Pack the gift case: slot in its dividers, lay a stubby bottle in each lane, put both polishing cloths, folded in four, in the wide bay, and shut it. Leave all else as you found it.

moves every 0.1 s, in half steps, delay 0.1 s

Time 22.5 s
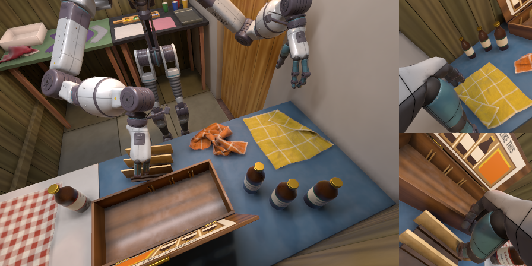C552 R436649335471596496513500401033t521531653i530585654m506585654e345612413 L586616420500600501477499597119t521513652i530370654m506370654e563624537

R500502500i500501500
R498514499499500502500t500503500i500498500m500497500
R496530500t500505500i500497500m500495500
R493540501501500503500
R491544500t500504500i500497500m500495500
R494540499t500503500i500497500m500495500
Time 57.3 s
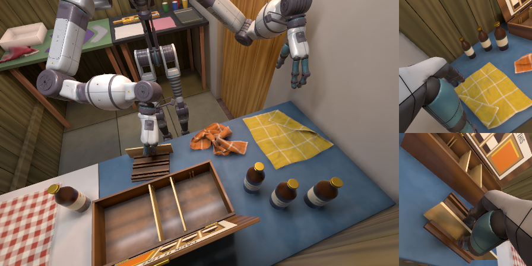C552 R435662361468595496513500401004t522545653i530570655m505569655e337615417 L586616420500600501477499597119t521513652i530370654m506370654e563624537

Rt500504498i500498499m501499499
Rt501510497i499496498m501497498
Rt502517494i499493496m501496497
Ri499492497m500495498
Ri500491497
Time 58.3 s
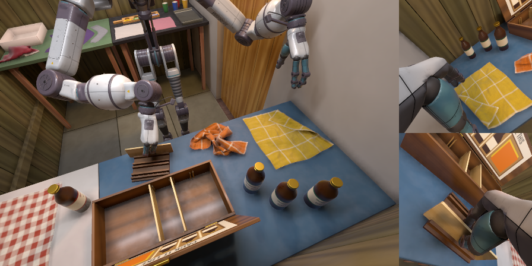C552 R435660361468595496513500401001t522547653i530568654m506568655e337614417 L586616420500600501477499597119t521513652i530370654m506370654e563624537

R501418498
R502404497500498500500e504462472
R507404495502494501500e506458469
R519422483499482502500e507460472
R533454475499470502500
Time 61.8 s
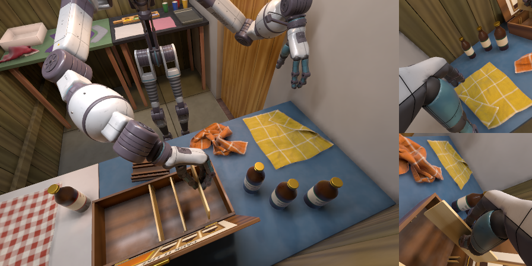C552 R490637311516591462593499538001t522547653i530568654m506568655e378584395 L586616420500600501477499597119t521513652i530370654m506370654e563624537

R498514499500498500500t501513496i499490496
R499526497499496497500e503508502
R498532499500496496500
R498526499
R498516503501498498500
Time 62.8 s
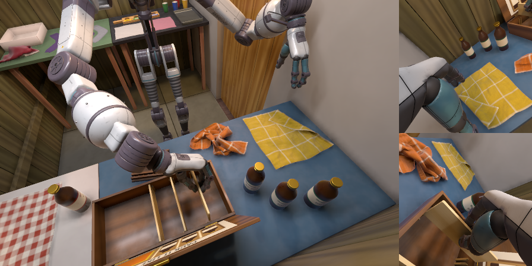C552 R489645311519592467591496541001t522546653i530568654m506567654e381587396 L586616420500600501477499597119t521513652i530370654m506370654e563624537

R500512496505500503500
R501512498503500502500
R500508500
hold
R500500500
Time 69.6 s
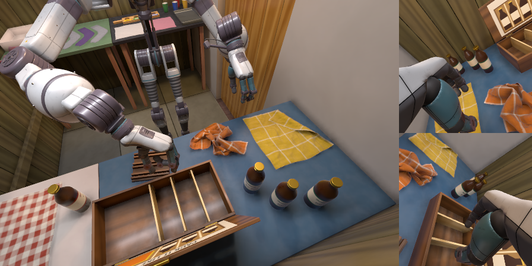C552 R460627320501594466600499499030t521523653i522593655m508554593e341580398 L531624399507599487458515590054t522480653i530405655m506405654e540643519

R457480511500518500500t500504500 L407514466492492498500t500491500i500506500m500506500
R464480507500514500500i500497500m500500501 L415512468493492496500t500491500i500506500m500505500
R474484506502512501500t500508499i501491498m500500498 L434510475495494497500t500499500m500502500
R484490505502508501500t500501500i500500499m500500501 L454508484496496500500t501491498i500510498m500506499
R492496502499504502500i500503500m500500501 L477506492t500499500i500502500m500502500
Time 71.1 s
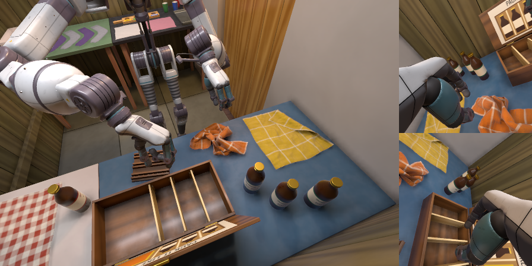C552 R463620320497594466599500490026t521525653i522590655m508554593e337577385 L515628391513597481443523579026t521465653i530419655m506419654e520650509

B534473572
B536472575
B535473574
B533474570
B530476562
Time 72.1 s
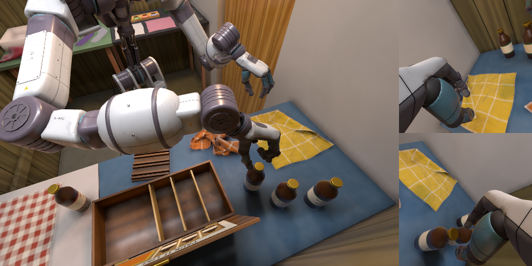C552 R539621320511594468594500534026t521525653i522590655m508554593e397577325 L554629407519597489414522547026t521465653i530419655m506419654e507650516

hold
hold
hold
hold
hold
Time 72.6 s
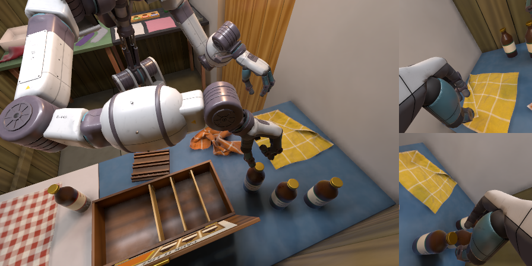C552 R540620321512594468594500535026t521525653i522590655m508554593e397577325 L554628408520597489414523546026t521465653i530419655m506419654e507650517

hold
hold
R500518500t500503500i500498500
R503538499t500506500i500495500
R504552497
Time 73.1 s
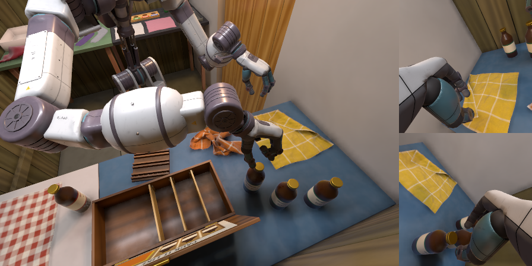C552 R540621321512594468594500535026t521526653i522590655m508554593e398578325 L554628408520597489414523546026t521465653i530419655m506419654e507650517

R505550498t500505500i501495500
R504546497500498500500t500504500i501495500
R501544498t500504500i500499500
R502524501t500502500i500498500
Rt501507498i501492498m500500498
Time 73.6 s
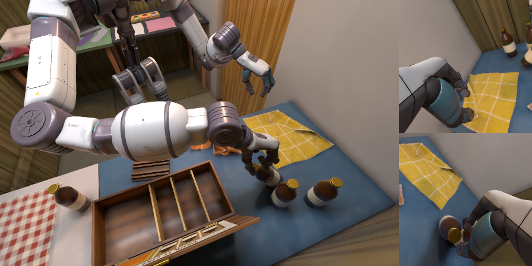C552 R541634321512594468593500536015t522533653i523583655m508554593e398584327 L554628408520597489414523546026t521465653i530419655m506419654e507650517

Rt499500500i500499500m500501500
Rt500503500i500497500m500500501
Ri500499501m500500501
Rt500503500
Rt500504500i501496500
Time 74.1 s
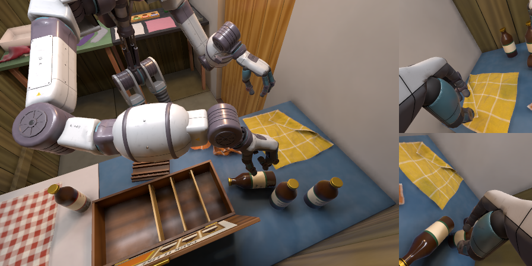C552 R541635321512594468593500536010t522537653i523580655m508554593e398584327 L554628408520597489414523546026t521465653i530419655m506419654e507650517

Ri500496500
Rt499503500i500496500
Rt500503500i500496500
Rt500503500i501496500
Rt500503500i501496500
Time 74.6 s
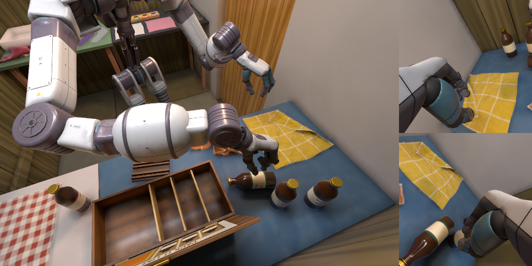C552 R541635321512594468593500536002t521541653i524574655m508554593e398584327 L554628408520597489414523546026t521465653i530419655m506419654e507650517

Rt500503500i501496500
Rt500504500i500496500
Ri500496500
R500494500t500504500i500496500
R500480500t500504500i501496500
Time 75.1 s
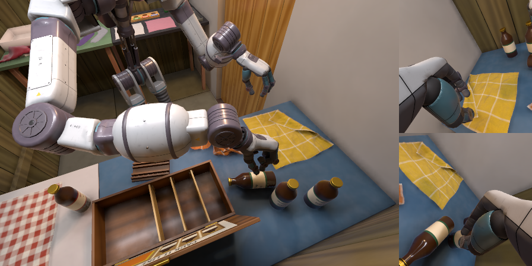C552 R541635321512594468593500536000t522546653i525568655m508554593e398584327 L554628408520597489414523546026t521465653i530419655m506419654e507650517

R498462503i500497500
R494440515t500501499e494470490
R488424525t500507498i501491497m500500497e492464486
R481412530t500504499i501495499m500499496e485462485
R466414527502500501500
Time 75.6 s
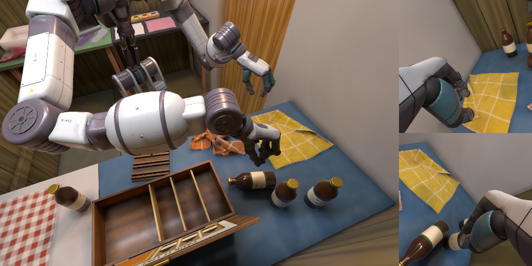C552 R540623324513594468593500536000t522548653i525565655m508554592e397578325 L554628408520597489414523546026t521465653i530419655m506419654e507650517

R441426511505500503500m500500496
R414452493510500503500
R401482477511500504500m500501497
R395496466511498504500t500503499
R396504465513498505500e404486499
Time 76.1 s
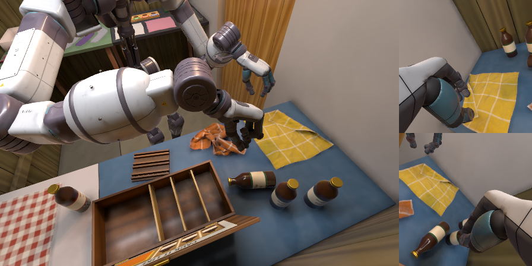C552 R522607325511595472593500536000t522549653i525565655m509554587e382572322 L554628408520597489414523546026t521465653i530419655m506419654e507650517

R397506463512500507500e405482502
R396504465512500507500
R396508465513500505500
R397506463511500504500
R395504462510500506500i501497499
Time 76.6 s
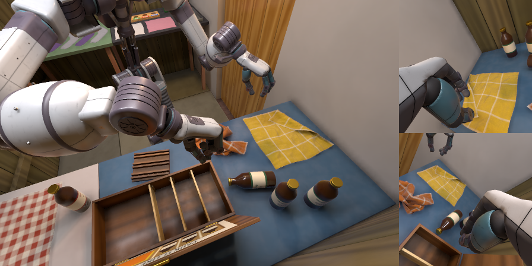C552 R495608317507598482593500536000t521549653i525565655m509555586e356569323 L554628408520597489414523546026t521465653i530419655m506419654e507650517

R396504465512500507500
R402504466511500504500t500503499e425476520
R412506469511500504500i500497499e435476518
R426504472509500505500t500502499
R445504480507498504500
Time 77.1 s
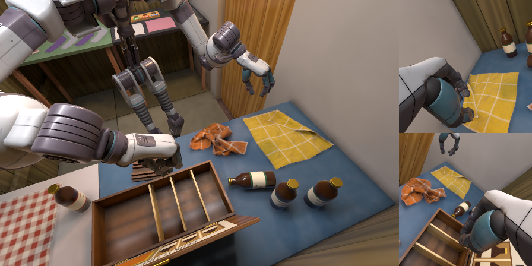C552 R468609308504600492593499537000t521549653i526565655m509555586e335563328 L554628408520597489414523546026t521465653i530419655m506419654e507650517

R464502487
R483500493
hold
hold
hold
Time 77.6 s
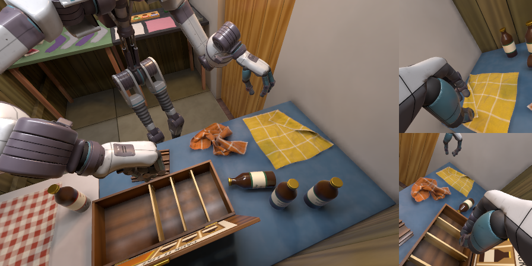C552 R459610305503600495593499537000t521548653i525565655m509555586e329562330 L554628408520597489414523546026t521465653i530419655m506419654e507650516

R510506503500508500500t500502499i500498499
R519510506500516500500t500494500i499506501m500500502
R529516509499524502500t500483500i498519501m500500505
R540518511499532502500t500479500i497523500m500500507
R545520514499536502500t500482500i498521499
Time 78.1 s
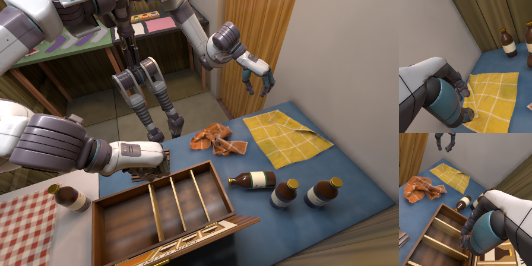C552 R463612306501600495596500527000t521543653i524571656m509555588e330562330 L554628408520597489414523546026t521465653i530419655m506419654e507650516

R547520515497536501500t500491500i499511499
R547520515498536499500
R547520515498536499500
R545522514497538501500e535512490
R547522515497538501500i500499500
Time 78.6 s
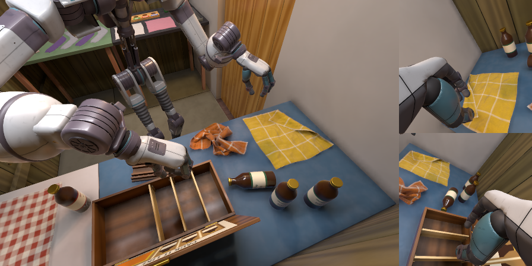C552 R475617310498600494600501494026t521526653i522591655m509555593e338566328 L554628408520597489414523546026t521465653i530419655m506419654e507650516

R548520513497536501500
R547524515497536501500
R547524515497538501500
R547522515497538501500
R548522513497538501500
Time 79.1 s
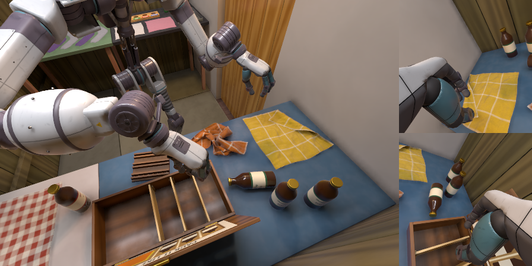C552 R487623313495600494591502460026t521526653i523590655m509555593e351572325 L554628408520597489414523546026t521465653i530419655m506419654e507650516

R546522512496538503500
R546522512496536503500
R547522515496536503500
R547524515497538501500e579526503
R547524515497538501500
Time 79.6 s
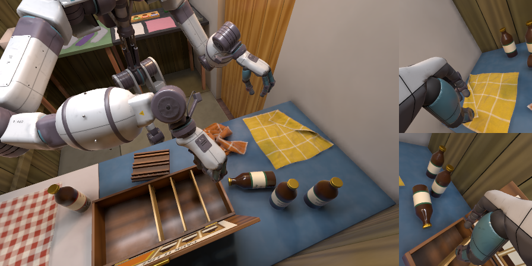C552 R500628316492600495572502431026t521526653i523590655m509555593e370581325 L554628408520597489414523546026t521465653i530419655m506419654e507650516

R546522512496538503500
R548522513496536503500
R546526512496536503500
R543530513498538503500
R543536513497538505500
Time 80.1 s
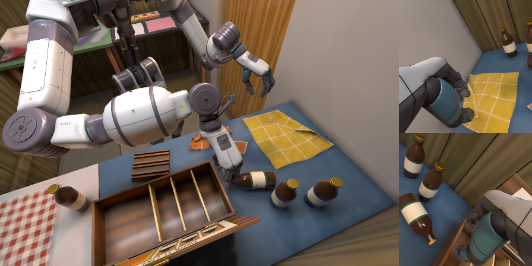C552 R512635320490599496544501410026t521526653i523590655m509555593e391588328 L554628408520597489414523546026t521465653i530419655m506419654e507650516

R542542512497536505500e583522528
R535554511496534507500e576522531
R528560507498532508500e570526535
R518558505498524508500e552526529
R508546502498514508500e532518520
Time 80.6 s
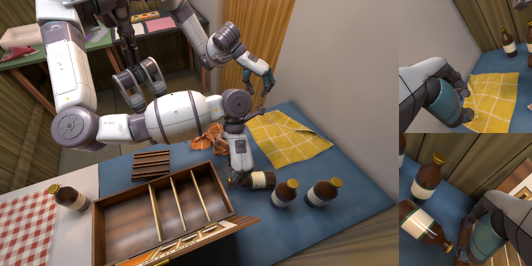C552 R522647323484599499512501401026t521526653i523590655m509555593e412595336 L554628408520597489414523546026t521465653i530419655m506419654e507650517

R502526501498506503500
hold
hold
hold
R500516500t500501500i500498500
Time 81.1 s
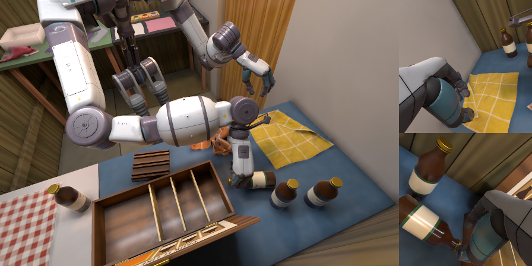C552 R523653323481598499505500400026t521526653i523590655m509555593e416598339 L554628408520597489414523546026t521465653i530419655m506419654e507650517

R499534502t500504500i500494500
R498546503500502500500
R499546502t500504500i500494500
R501544503t500503500i501494500
R501536503t500503500i501494500e503508506
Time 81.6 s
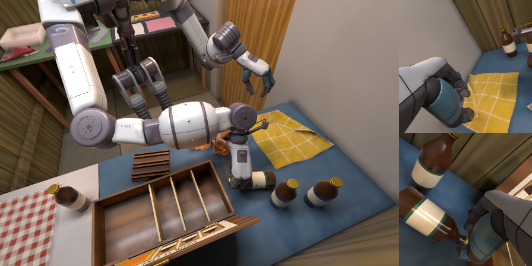C552 R523662324481598499504500400019t522530653i523584655m509555593e416602341 L554628408520597489414523546026t521465653i530419655m506419654e507650517

R499522502t500503500i501494500
R500506500500500500500t500503500i501494500
Rt500504500i499500500
Rt500504500
Rt500503500i501495499
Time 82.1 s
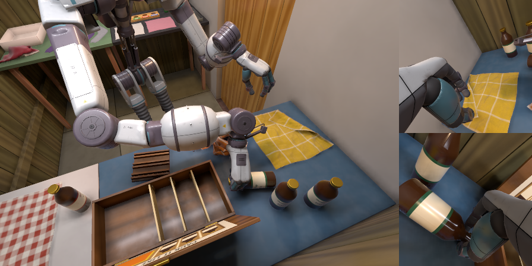C552 R523667324481598499504500400012t522534653i523578655m509555593e417603342 L554628408520597489414523546026t521465653i530419655m506419654e507650517

Rt500508498i502486496m500500497
Rt501514496i503479494m500499496
Rt501517495i503480493
Rt501519495i503481494m500500496
Rm500500496
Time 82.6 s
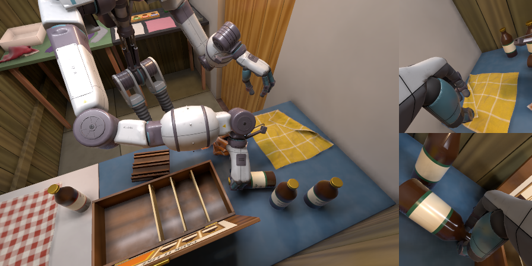C552 R523667324481598499504500400009t522535653i524574655m509554589e417603342 L554628408520597489414523546026t521465653i530419655m506419654e507650517

Rm500500496
Rm500500496
R500496500
R504482500m500500496
R513466501499500497500
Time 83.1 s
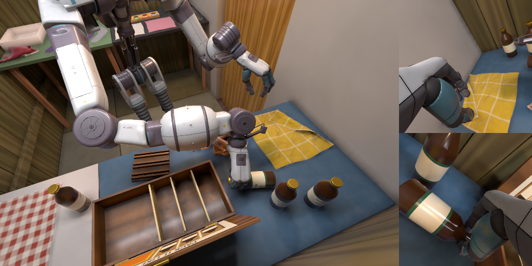C552 R522666324481598499504500400009t521535653i524574655m509554583e417603342 L554628408520597489414523546026t521465653i530419655m506419654e507650517

R521446503500500496500t502519495m500500496
R528432504501500494500
R537426503500498491500e520470493
R544430504500496491500m500501499e526470494
R551438508500494491500e531474499
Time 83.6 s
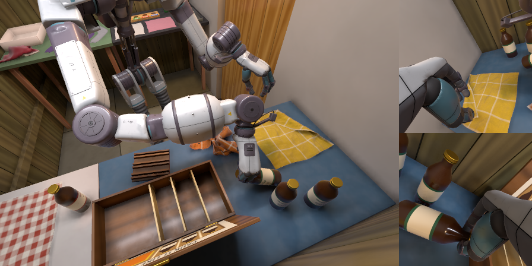C552 R530651324487599499505500400009t521535653i524575655m509555579e420598340 L554628408520597489414523546026t521465653i530419655m506419654e507650517

R557446509501494489500e533478502
R564448508501492489500
R568454510501488489500
R565454516500482491500
R557444521499474493500
